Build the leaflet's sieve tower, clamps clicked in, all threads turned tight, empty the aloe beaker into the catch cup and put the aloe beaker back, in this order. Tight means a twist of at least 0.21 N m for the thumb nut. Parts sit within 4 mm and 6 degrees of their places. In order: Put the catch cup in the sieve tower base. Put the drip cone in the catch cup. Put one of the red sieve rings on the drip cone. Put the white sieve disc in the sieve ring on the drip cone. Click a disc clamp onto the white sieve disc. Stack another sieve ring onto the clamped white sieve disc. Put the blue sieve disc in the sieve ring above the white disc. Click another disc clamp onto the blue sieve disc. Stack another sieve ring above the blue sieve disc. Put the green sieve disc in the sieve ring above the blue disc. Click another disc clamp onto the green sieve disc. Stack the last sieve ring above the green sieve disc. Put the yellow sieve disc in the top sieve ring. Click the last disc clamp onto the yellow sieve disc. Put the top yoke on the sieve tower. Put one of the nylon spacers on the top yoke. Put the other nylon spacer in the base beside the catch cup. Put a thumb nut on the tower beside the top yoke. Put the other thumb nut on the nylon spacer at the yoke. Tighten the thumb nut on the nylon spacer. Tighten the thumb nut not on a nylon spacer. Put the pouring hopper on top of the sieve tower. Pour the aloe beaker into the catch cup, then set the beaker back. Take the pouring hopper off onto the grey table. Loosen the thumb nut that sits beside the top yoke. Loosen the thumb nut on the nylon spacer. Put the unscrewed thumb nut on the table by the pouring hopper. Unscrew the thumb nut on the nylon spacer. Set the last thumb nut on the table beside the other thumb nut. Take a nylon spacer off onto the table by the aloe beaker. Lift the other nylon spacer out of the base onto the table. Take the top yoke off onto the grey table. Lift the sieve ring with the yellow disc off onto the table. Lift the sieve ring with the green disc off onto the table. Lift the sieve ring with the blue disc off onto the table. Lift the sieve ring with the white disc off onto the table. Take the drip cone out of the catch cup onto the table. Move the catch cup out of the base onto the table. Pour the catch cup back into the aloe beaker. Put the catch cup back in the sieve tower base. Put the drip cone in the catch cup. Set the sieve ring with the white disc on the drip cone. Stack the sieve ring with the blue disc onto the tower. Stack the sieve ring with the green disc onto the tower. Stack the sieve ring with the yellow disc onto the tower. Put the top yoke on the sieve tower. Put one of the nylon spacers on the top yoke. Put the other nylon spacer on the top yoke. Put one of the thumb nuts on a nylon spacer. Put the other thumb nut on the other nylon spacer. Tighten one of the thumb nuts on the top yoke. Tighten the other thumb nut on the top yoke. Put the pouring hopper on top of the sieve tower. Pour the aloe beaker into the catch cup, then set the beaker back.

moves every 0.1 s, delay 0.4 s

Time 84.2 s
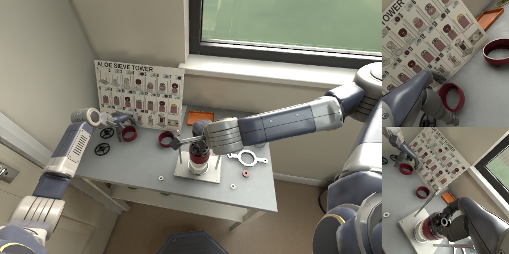C551 R506621330500600500478500597017t515533624i524564625m507565625r490543556l478542551e588549314 L423657371500600500467500406092t515507624i524400625m506400625r490460566l479461560e406611270 E495552

R501507499e498501501
R501509499
R501512499
R501514499t502510497i499494498m500498500
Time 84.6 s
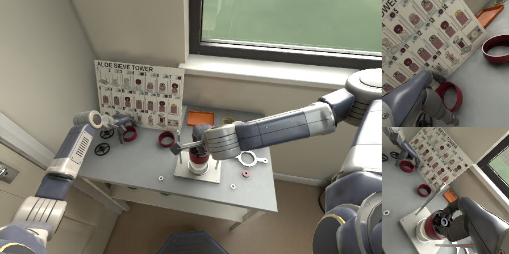C551 R506626330500600500478500597016t515533624i523564625m507565625r490543556l478542551e588553315 L423659371500600500467500406092t515507624i524400625m506400625r490460566l479461560e407611270 E495552

R501517499
R502520498
R502522498
hold
